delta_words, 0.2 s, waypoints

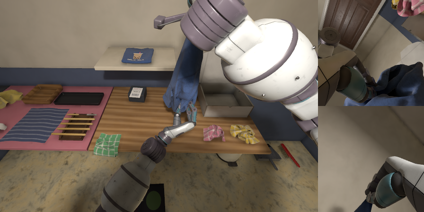R 120 76 532, 17 53 83, 10 -85 52, 0, tips 20 50 153, 29 61 154, 6 60 154. L 123 446 489, 14 -45 88, -96 14 22, 0, tips 20 -46 154, 31 -62 155, 6 -62 153. Base. Head 0 43. Camera 1504, 0 68 73, 100 0 0

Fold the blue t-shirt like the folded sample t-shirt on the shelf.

R right 16 down 8 away 1 ccw 5t503515495i499489496m501496499 L left 9 up 9 near 8 tipnear 3 cw 5 tipright 6t503480493i499512495m500502499 B500500500 E499500
